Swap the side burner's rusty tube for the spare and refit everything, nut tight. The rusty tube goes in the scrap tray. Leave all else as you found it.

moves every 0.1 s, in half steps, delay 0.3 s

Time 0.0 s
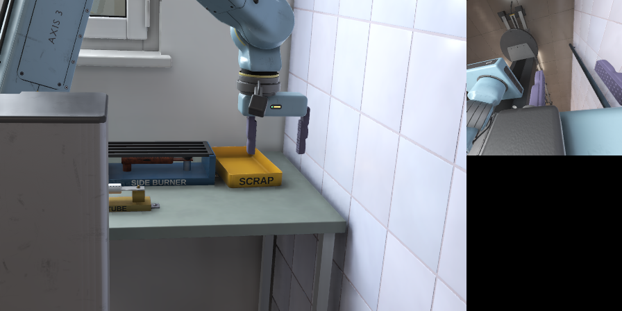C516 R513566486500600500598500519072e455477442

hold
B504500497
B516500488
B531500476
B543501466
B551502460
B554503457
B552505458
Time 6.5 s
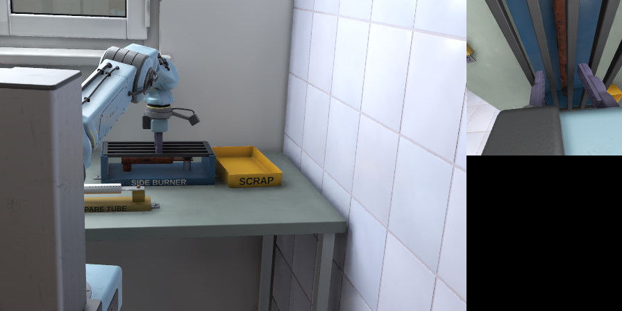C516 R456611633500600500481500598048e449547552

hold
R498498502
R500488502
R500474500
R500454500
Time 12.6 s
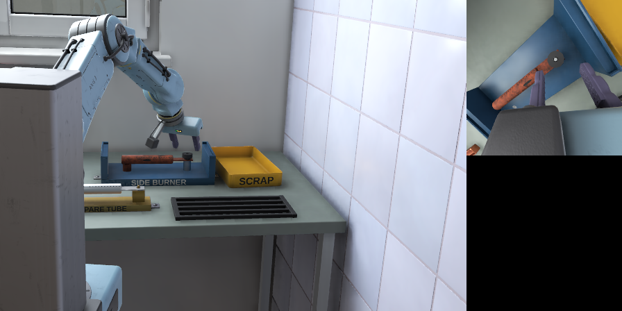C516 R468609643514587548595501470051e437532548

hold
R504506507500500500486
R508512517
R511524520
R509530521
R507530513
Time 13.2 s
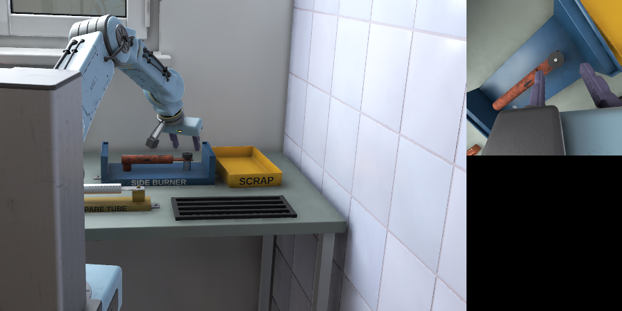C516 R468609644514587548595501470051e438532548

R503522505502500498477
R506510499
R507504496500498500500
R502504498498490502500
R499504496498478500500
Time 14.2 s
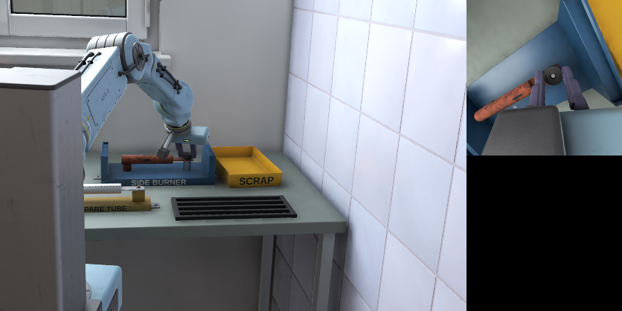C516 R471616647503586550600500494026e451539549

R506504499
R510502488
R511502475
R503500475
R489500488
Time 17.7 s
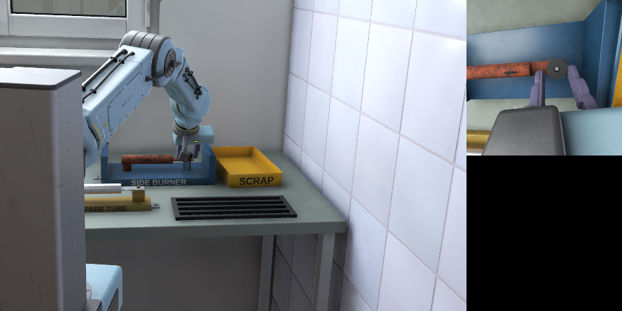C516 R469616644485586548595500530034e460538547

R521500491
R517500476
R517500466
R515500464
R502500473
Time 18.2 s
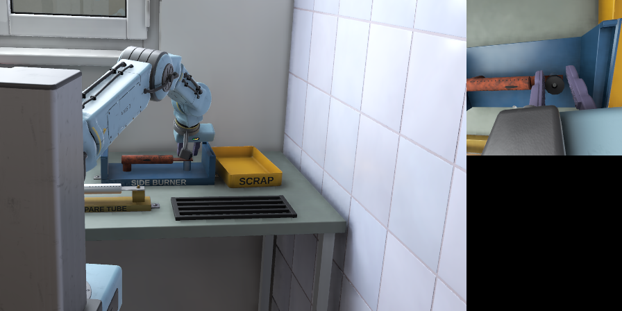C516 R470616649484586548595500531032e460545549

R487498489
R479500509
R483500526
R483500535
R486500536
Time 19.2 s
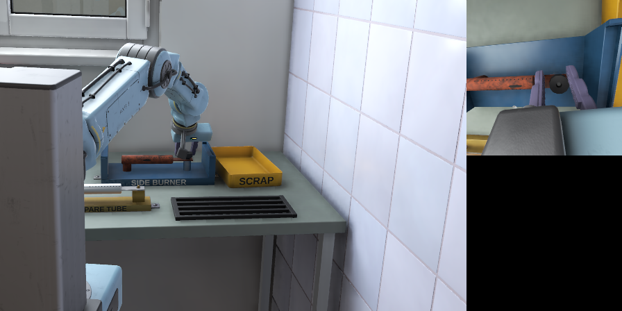C516 R468615649485587548595500530032e458545550

R515500464
R501500475
R489500488
R479500509
R482500522
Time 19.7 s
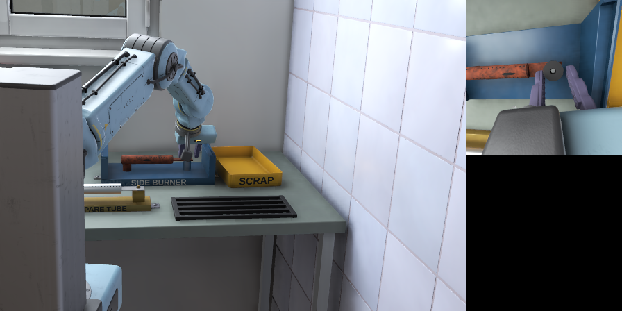C516 R471615643485586548595500531032e462537545

R486500520
hold
hold
hold
R489502517
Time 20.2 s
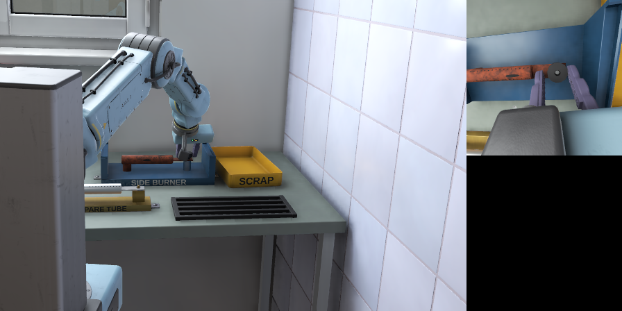C516 R469615645486587548595499530034e460539547

R488502529
R497502525
R513502511
R521500491
R517500474
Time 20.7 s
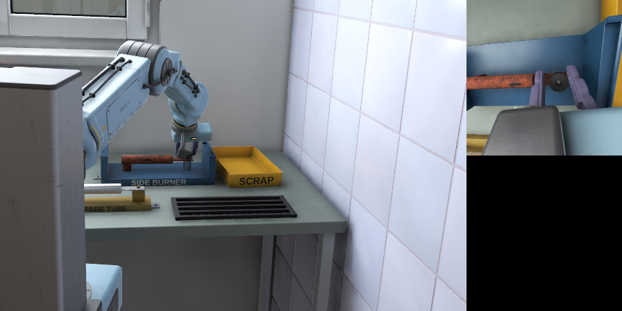C516 R468615649485586548595499530032e459543549

R517500466
R515500466
R503500475
R489500486
R477500509
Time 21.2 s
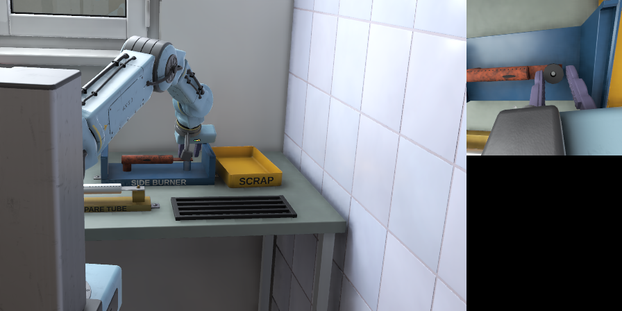C516 R471616644484586548595500531032e461540547

R481500527
R483500535
R485500534
R500500527
R513500511
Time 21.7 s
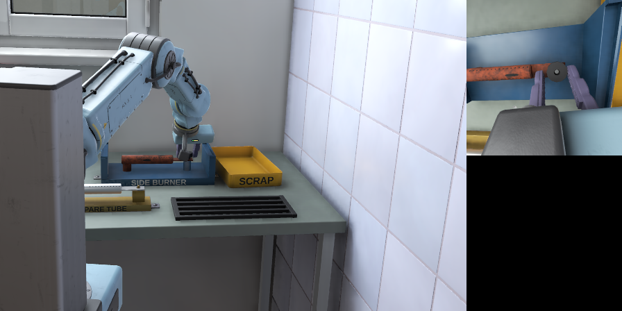C516 R469615645485586548595499530033e460539547

R521500491
R517500474
R517500466
R515500466
R503500475e497470488
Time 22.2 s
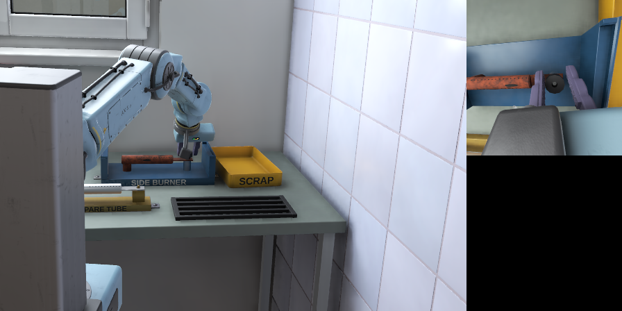C516 R470615647484586548595500531032e461543548

R489498488
R477498509
R483500524
R483500535
R486500536
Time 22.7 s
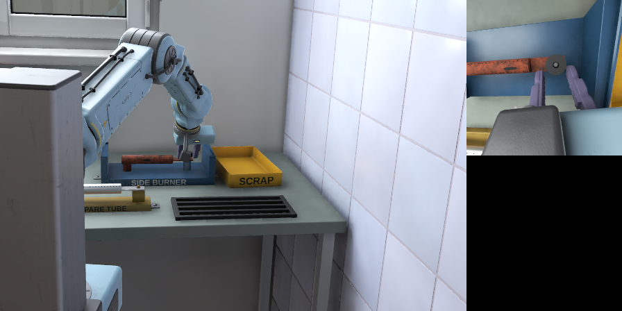C516 R470615642485586548595500530033e461536546

R499500525
R513502511
R521502491
R517500474
R517500466
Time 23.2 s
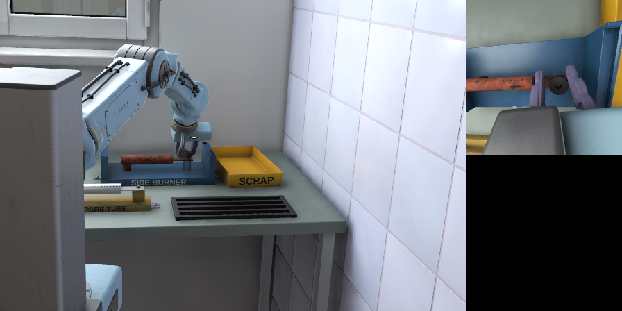C516 R468615649485587548595500530032e458544550

R515500466
R501500475
R487500489
R479500509
R481500525
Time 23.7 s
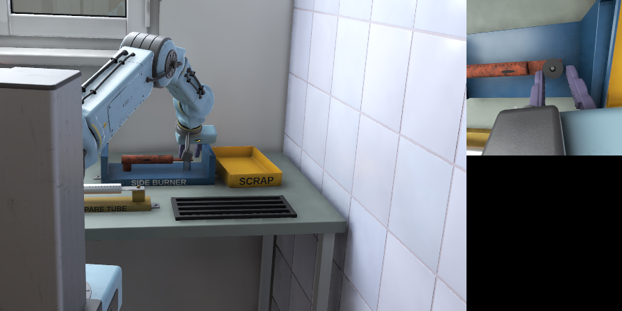C516 R472615643485586548595500531032e461538546

R483500535
R487500534
R499500525
R515500511
R521500491
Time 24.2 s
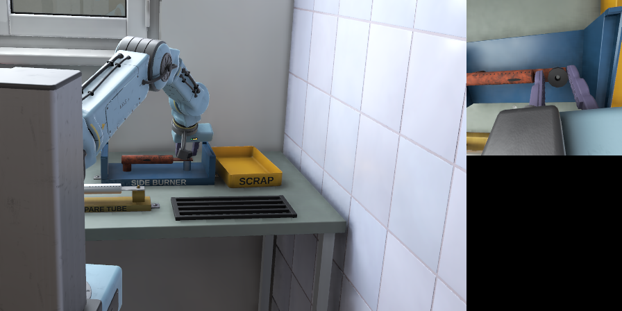C516 R468615647485586548595499530033e458540548

R517502474
R516502464
R515500466
R501500475
R485500489
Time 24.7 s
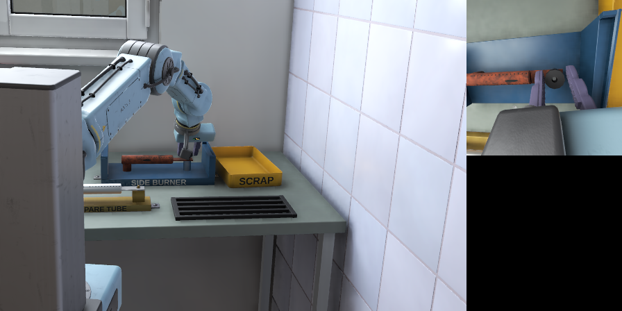C516 R470615646484586548595500531032e460542548

R479500509
R485502524
R497504521
R508502510500498500481
R511502504
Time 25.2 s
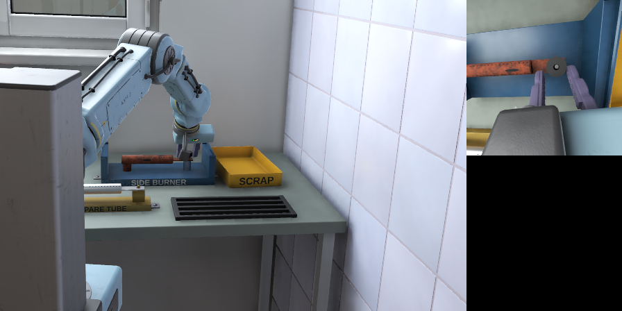C516 R469615643485586548595500530033e460536546

hold
hold
hold
R502496502
R502490502
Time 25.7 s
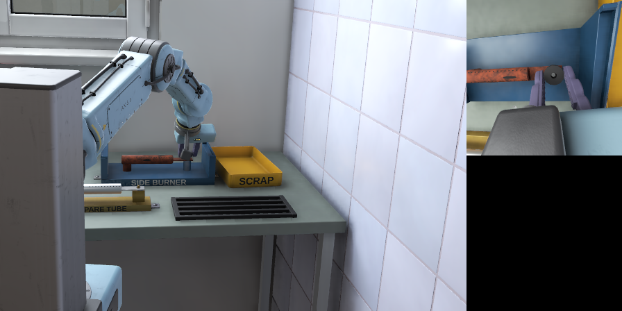C516 R470615646485586548595500531028e460541548

hold
hold
hold
R500492500
R500484500
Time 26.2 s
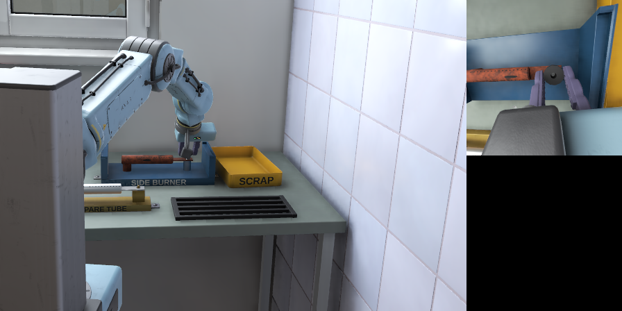C516 R471614646485586548595500531027e460540547

R500478498500502500500
R494478493500504500500
R476488475500510500500
R457502454500518500500
R448514440500524500500
R445524438500524500500
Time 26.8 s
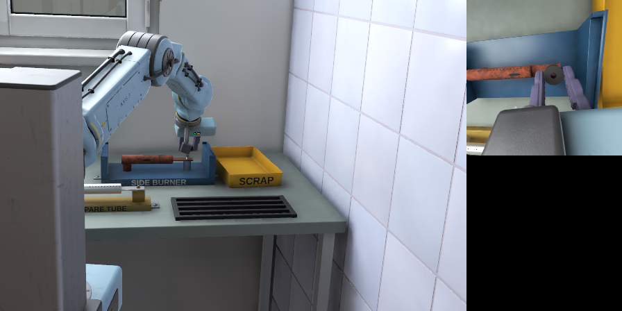C516 R470610644486586548596500528027e458533545

R456538457498516500500
R470552478498508500500
R484552491
R491536498
R496524499
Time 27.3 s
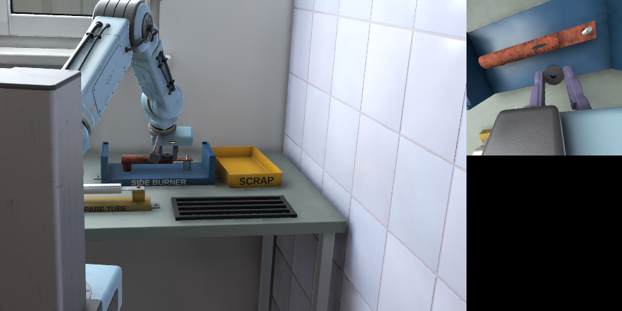C516 R457615631494586550599500511027e449522541

R498516500
R500508500
hold
hold
R500502500500500500510
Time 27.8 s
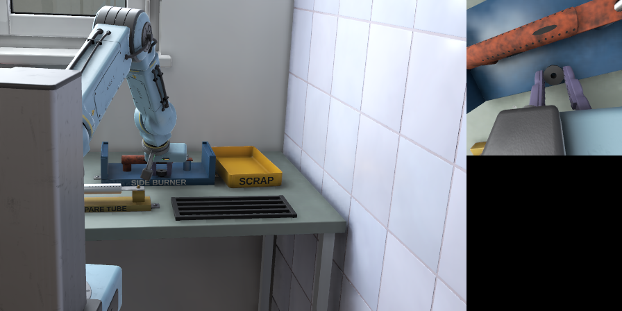C516 R455624630495586550600500510027e449526544

R500500500
R496498501
R494494499
R494484499
R496470501500502500500
R495450505500514500500
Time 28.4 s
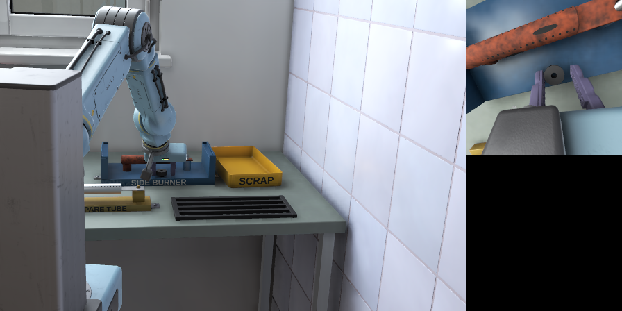C516 R454624630495586550600500510038e449526544

R490440510502530502500
R485444516504546501503
R484460518504556499500
R480470519504558499500
R478480519506560501500
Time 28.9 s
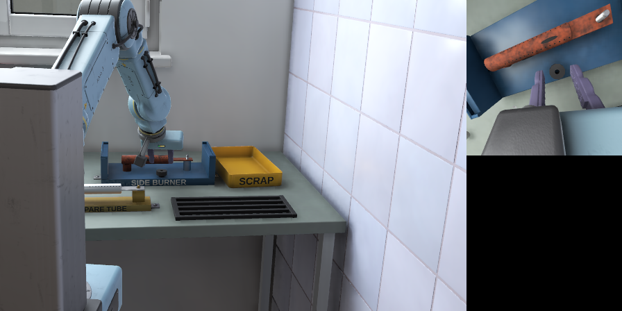C516 R452613632503586551600500494038e434520542

R478488521506562501500
R473492525504564499500
R471496525506568499500
R470500523506570499500
R472502521506564499500
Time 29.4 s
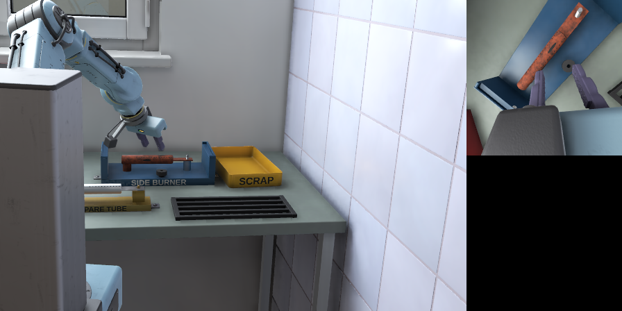C516 R447606637531584545581503441041e402534544

R477506517506554501500
R482510512504542501500
R488508509502536502500
R487514507502526500500
R495522503500514500500
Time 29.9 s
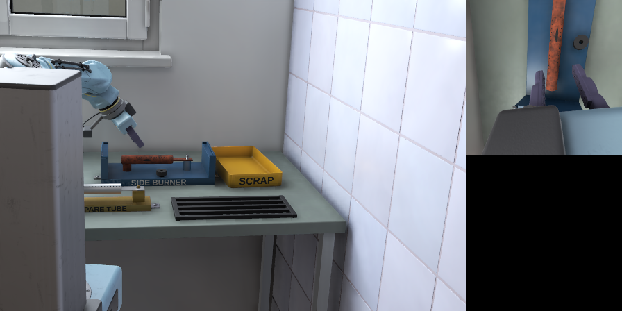C516 R439606642551582526538506408041e396555550

R498520502
R502512502
hold
hold
R500500500
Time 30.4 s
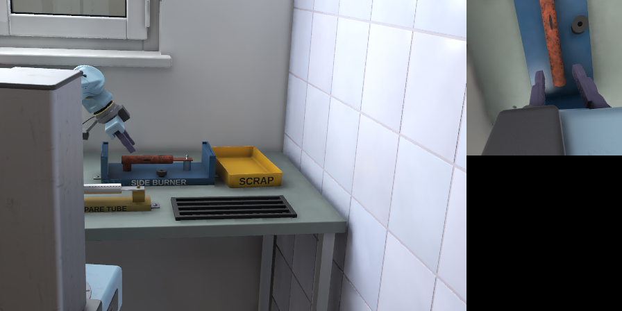C516 R437610644555582516519507402041e405565554

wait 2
R500510500
R502522498502500500500
R502532498
R499534496
R502530498
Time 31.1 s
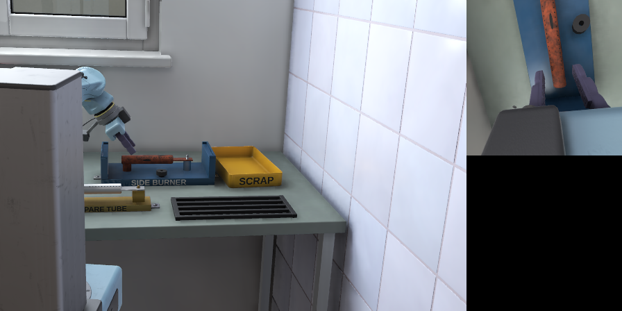C516 R437612644555582516519507402041e405566554

R502522498500500500472
R501512496
R500506492
hold
hold
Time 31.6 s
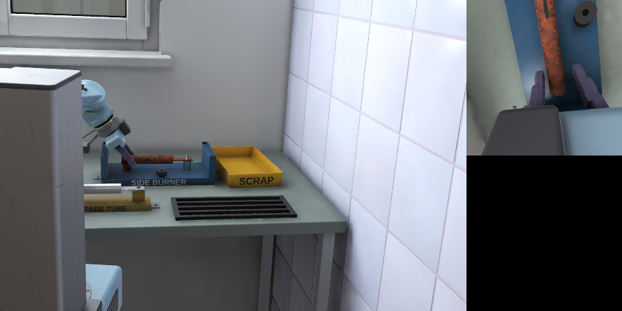C516 R438619643555581517519508402039e403569553

hold
R500498498
R500488500
R500478500
R500472500
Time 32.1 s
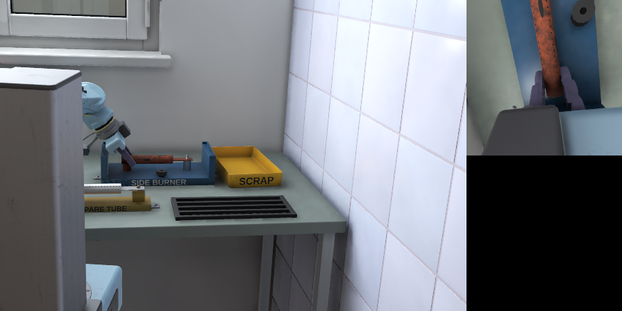C516 R438620642555581517519508402023e400568553

R500468498
R499450496500496500500
R501434494498488500500e481454488
R512434491496478501500
R528446490497470503500
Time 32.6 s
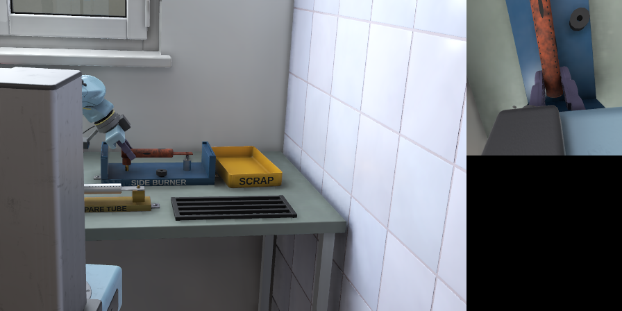C516 R438615642555582517519508402023e400565552

R547468492497466503500
R562486494497464503500
R573496498495464503500
R575496498495464503500
R576496500497464503500
